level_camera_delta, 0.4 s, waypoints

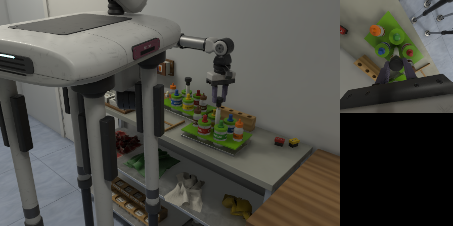R 217 515 1267, 0 100 -1, -92 -1 -40, 34. Base. Camera 709, 1 42 91, 100 -2 0

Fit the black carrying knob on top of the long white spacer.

R500507500500500500466 B500500500
